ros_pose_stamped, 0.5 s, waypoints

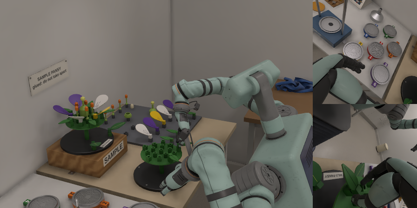R 499 -44 898, 23 20 -95, -62 78 1, 12, tips 13 22 104, 13 57 106, 5 36 62. L 329 352 1038, 36 -80 -48, -52 -60 62, 81, tips 13 10 103, 18 -89 104, 3 -89 105. Base. Camera -77 1222 1680, 43 -81 -41, -89 -46 -3
right_pose: {position: {x: 0.4994, y: -0.0444, z: 0.8978}, orientation: {x: -0.326, y: 0.932, z: 0.059, w: 0.147}}
right_gripper: {position: 0.0125}
right_thumb: {thumb_x: 0.0126, thumb_y: 0.0217, thumb_z: 0.1044}
right_index: {index_x: 0.0127, index_y: 0.0572, index_z: 0.1055}
right_middle: {middle_x: 0.0051, middle_y: 0.0364, middle_z: 0.0616}
left_pose: {position: {x: 0.3294, y: 0.3524, z: 1.0380}, orientation: {x: 0.844, y: -0.160, z: 0.292, w: 0.420}}
left_gripper: {position: 0.0806}
left_thumb: {thumb_x: 0.0127, thumb_y: 0.0103, thumb_z: 0.1033}
left_index: {index_x: 0.0178, index_y: -0.0890, index_z: 0.1043}
left_middle: {middle_x: 0.0034, middle_y: -0.0895, middle_z: 0.1053}
base: {forward: 0.0000, left: 0.0000, turn_left: 0.000}

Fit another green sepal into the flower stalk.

right_pose: {position: {x: 0.5472, y: -0.0914, z: 0.9377}, orientation: {x: -0.102, y: 0.983, z: 0.020, w: 0.151}}
right_gripper: {position: 0.0123}
right_thumb: {thumb_x: 0.0128, thumb_y: 0.0215, thumb_z: 0.1044}
right_index: {index_x: 0.0122, index_y: 0.0569, index_z: 0.1055}
right_middle: {middle_x: 0.0055, middle_y: 0.0365, middle_z: 0.0626}
left_pose: {position: {x: 0.3293, y: 0.3526, z: 1.0380}, orientation: {x: 0.844, y: -0.160, z: 0.292, w: 0.420}}
